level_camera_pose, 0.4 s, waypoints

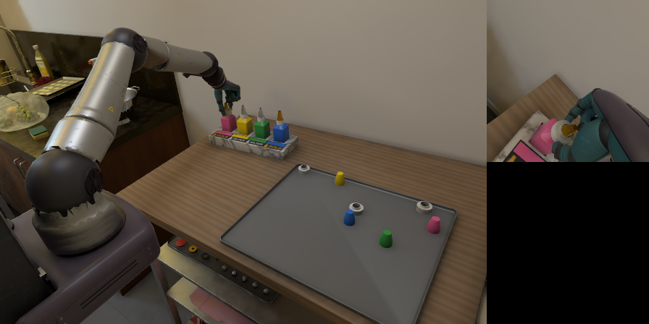R -118 508 1191, 1 100 -1, 42 1 91, 21, tips 18 21 124, 15 70 125, 7 45 69, -10 42 61, -22 41 56. Base. Camera 627, -6 53 85, 99 11 0
R470627548501600499542501591021t500500500i500500500m500500500r500500500l500500500 B500500500

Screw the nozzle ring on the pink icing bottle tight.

R470627548501600499542501591018t481504500i518496500m500500499
